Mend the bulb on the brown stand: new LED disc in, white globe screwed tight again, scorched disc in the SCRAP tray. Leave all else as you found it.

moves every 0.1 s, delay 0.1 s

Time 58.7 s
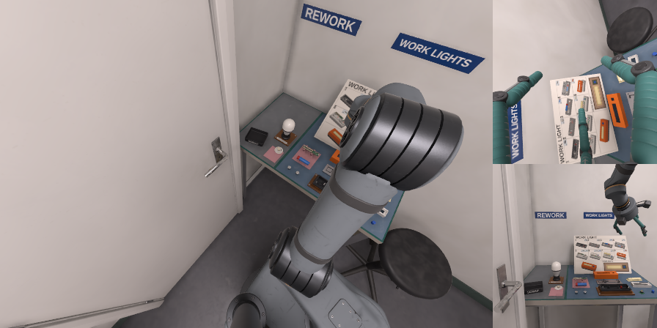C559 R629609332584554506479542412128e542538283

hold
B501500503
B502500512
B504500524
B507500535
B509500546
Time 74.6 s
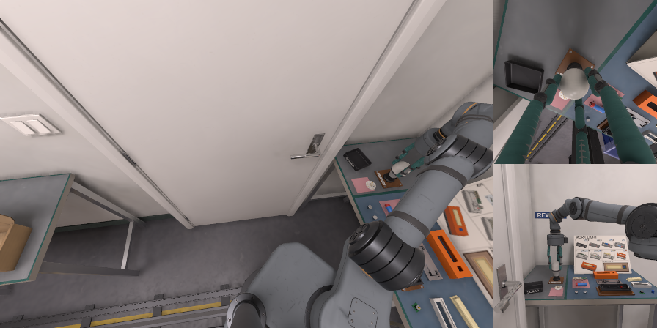C559 R666668351500600500599500488057e623587311

R500500501500500500506
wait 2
R500500501500490500500
R500500501500479500500
R500500501500468500504
R500500501500460500500
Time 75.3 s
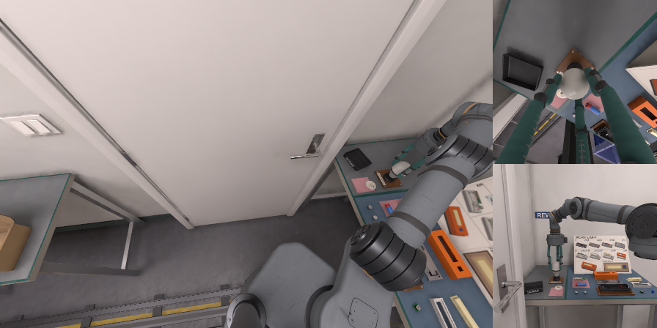C559 R666668351500600500600500509057e624587310

R500500501500452500500
R500500501501448500500
R500500501501446501500
R500500501500446501500
R500500501500447501500
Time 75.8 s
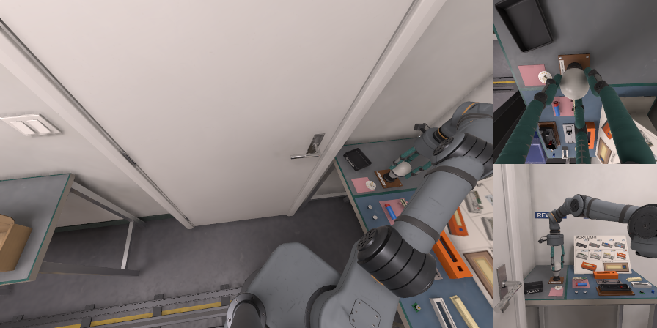C559 R666668351500600499551500586056e625585309

R500500500501447501500
R501500500501446501500
R501500500500446501500
R501500500500447501500
R501500500500447501500
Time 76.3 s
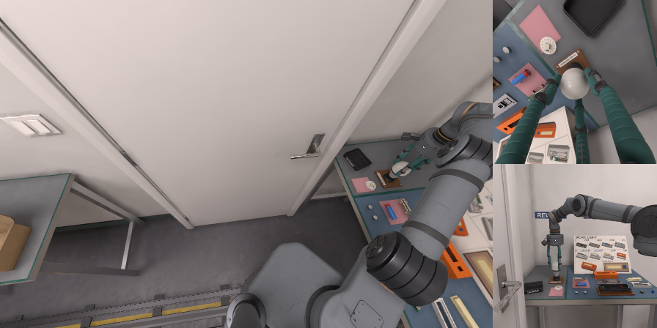C559 R666668351501600500463501593056e626584308

R501500500500446501500
R501500500500446501500
R501500500500447501500
R501500500500446501500
R501500500500446501500
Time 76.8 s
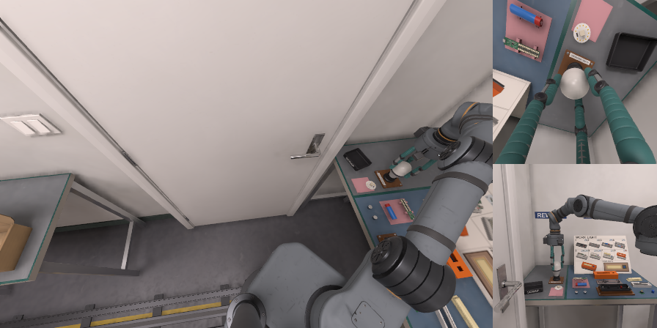C559 R666668351500600500402500518056e627585307

R501500500500447500500
R501500500500446500500
R501500500500447500500
R501500500500453500500
R501498500500460500500
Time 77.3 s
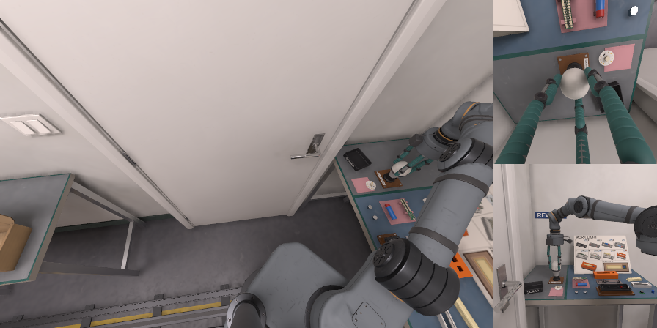C559 R665668351500600500440500420056e628586306

R501497500500469500500
R501497500500478500500
R501498500500489500500
hold
R500500500500500500500
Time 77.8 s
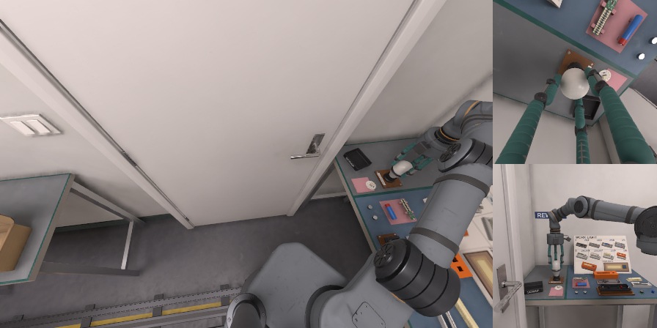C559 R666666351500600500478500403056e628586306

hold
hold
R500498500
R500496500
R500492500
R501487499500501500500
